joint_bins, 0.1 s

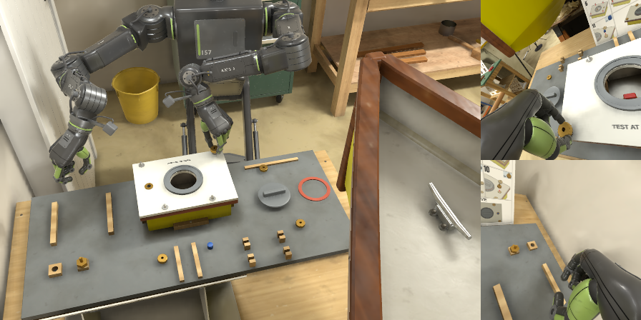R joints 77 52 -60 83 43 -97 68, 587 -416 189, 0 0 -100, 66 -75 0, 10, tips 17 29 107, 17 65 108, 6 43 74, -10 40 66, -21 39 59. L joints 102 -2 -102 94 74 -103 132, 449 -44 141, 1 1 -100, -78 -63 -1, 10, tips 15 -29 124, 15 -63 125, 6 -45 63, -10 -42 56, -22 -42 51. Torso joints 376. Base. Camera 1475 -74 1095, -71 7 -70, 10 100 1

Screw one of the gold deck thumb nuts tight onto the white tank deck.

128 128 128 128 128 128 128 27 128 128 128 128 128 128 128 128 128 128 128 128 128 128 128 128 128 128 128 128 128 128 0 127 129 129 128 128 128 128 128 128 128 128 128 128 128 128 128 128 128 128
